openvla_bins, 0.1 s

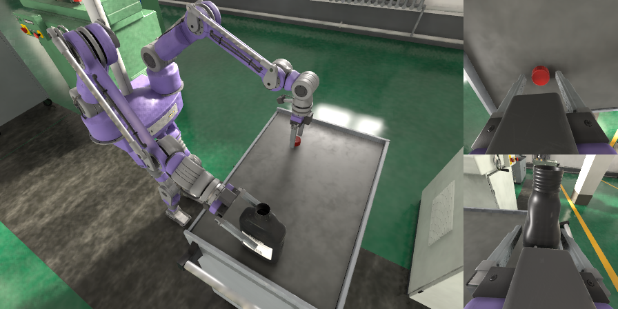R 76 190 626, 80 58 -13, -56 65 -52, 80. L 251 -61 959, 7 66 75, -56 65 -52, 63. Camera 1542, -7 -66 -75

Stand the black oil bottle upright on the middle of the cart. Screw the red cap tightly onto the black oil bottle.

132 130 126 128 128 128 223 128 129 129 128 128 128 164
